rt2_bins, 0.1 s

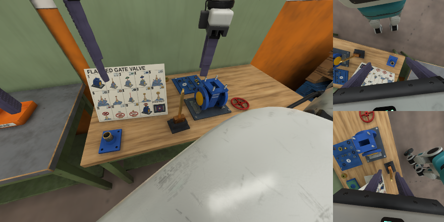R 354 -394 1129, 0 0 -100, -67 74 0, 50. L 373 -3 1213, 0 0 -100, 0 100 0, 128. Base. Head -38 49. Camera 132 -48 1333, 52 -40 -75, -61 -79 0

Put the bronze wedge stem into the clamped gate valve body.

0 131 134 126 128 128 142 155 128 128 128 128 128 128 0 128 128 128 128 128
